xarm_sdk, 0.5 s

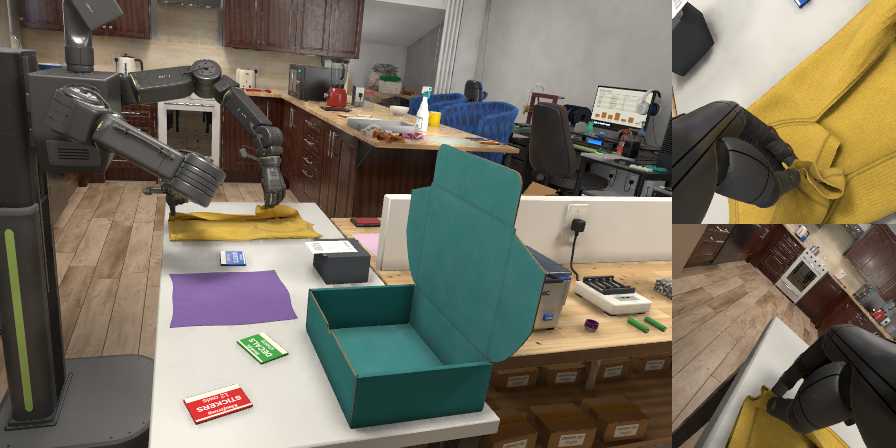R 269 76 815, 0 28 -96, 0 96 28, 0, tips 12 34 103, 14 46 105, 5 38 53, -9 36 47, -18 35 43. L 545 45 853, -1 35 -94, -16 93 34, 0, tips 13 -37 102, 18 -47 106, 4 -45 104, -11 -40 102, -24 -43 92. Base. Camera 296 -1446 1302, 29 90 -31, 96 -27 9
right.set_servo_cartesian([268.6, 75.8, 815.5, 163.6, -0.2, -179.9])
right.set_gripper_position(0)
right.move_thumb(11.8, 33.7, 103.4)
right.move_index(13.8, 46.4, 104.8)
right.move_middle(5.4, 37.6, 52.7)
right.move_ring(-8.6, 35.9, 46.7)
right.move_little(-18.5, 35.4, 42.8)
left.set_servo_cartesian([545.4, 44.5, 853.5, 159.9, 2.8, -171.3])
left.set_gripper_position(0)
left.move_thumb(13.1, -36.8, 102.5)
left.move_index(18.2, -47.4, 105.6)
left.move_middle(3.6, -44.8, 104.4)
left.move_ring(-10.7, -40.3, 102.4)
left.move_little(-23.6, -42.7, 92.0)
base.move(0.0, 0.0, 0.0)

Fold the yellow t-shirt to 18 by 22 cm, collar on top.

right.set_servo_cartesian([268.3, 67.6, 811.6, 160.1, -0.2, -179.8])
right.move_thumb(14.7, 51.1, 95.8)
right.move_index(16.7, 29.0, 96.6)
right.move_middle(5.4, 37.7, 52.7)
right.move_ring(-8.7, 36.0, 46.3)
right.move_little(-17.8, 34.6, 42.6)
left.set_servo_cartesian([545.2, 17.3, 831.3, 156.9, 5.4, -166.8])
left.move_thumb(14.6, -50.0, 96.0)
left.move_index(16.7, -35.3, 100.5)
left.move_middle(4.0, -41.2, 102.8)
left.move_ring(-10.7, -40.7, 102.4)
